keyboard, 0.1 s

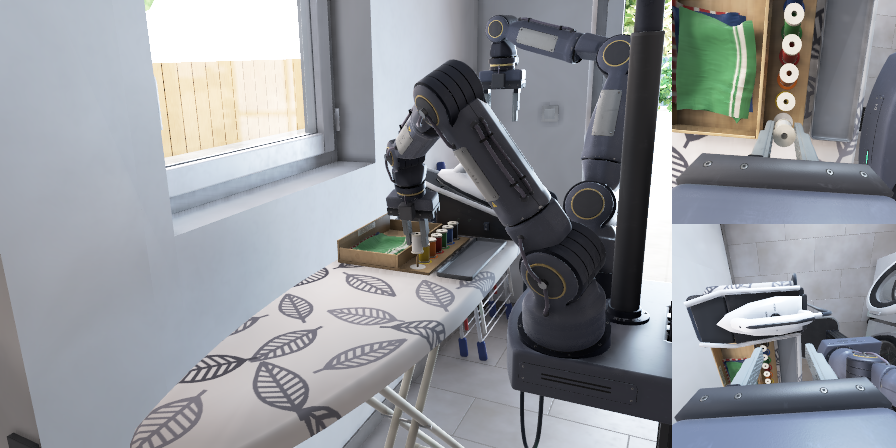R 435 153 1575, 0 100 0, 87 0 -49, 60. L 171 404 1308, 13 97 22, 87 0 -50, 27. Base. Camera 1399, -1 26 96, 100 5 0

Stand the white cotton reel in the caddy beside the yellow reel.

L> f2 i1 x3
